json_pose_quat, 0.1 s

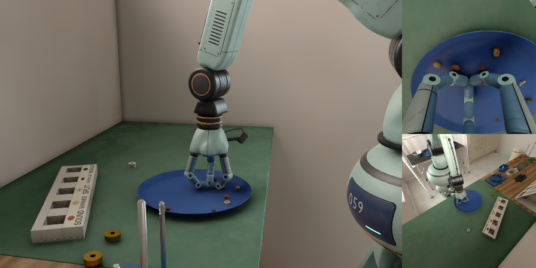R 335 -219 4, 1 0 -100, 30 95 0, 4, tips 0 -10 133, 9 5 133, -9 5 133. Base. Camera 523 631 363, -19 -95 -25, -98 20 0
{"arm": {"position": [0.335, -0.219, 0.004], "rotation": [0.003, 0.152, 0.988, 0.002], "gripper": 0.004, "thumb": [0.000, -0.010, 0.133], "index": [0.009, 0.005, 0.133], "middle": [-0.009, 0.005, 0.133]}, "base": [0.000, 0.000, 0.000]}

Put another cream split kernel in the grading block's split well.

{"arm": {"position": [0.336, -0.219, 0.004], "rotation": [0.004, 0.152, 0.988, 0.001], "gripper": 0.001, "thumb": [0.000, -0.009, 0.132], "index": [0.007, 0.004, 0.131], "middle": [-0.007, 0.004, 0.131]}}
